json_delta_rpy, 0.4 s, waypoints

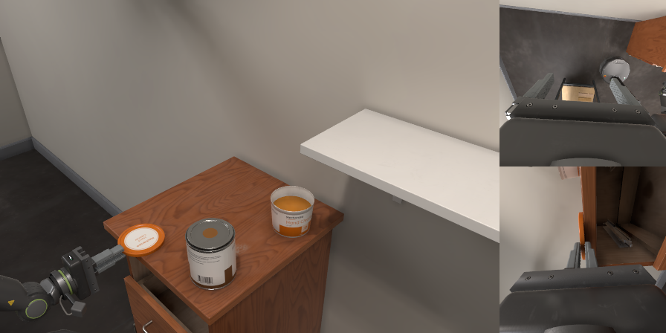R 269 -292 6, 100 0 0, 0 0 -100, 9. L 471 643 609, 0 0 -100, 0 -100 0, 110. Camera -31 -1058 723, 59 61 -53, 71 -70 -1

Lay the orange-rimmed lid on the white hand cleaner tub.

{"right": {"position": {"x": 57.9, "y": -34.3, "z": 95.0}, "rotation": {"roll": 0.0, "pitch": -0.1, "yaw": -12.2}, "grip": 0.00}, "left": {"position": {"x": -0.4, "y": 0.3, "z": -0.1}, "rotation": {"roll": 0.1, "pitch": 0.1, "yaw": 0.0}}}
